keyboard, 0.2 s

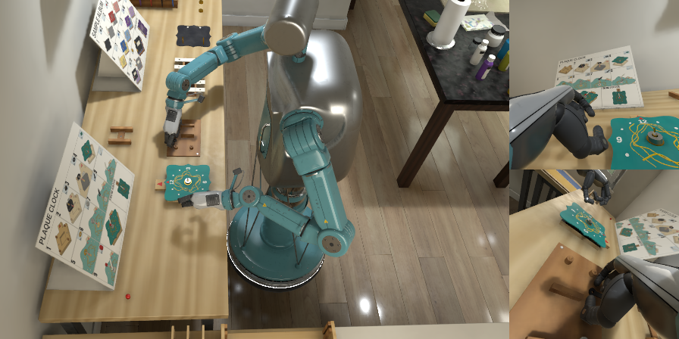R -187 1332 1133, -1 100 -1, -26 -1 -97, 12, tips 17 28 106, 18 66 107, 6 44 75. L -112 1272 839, -60 71 37, 78 41 47, 12, tips 18 -28 107, 18 -66 108, 6 -43 74. Base. Camera 1333, 7 79 61, 100 -8 0

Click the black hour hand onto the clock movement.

R> x7 thumb 0 6 0 index 0 -5 0
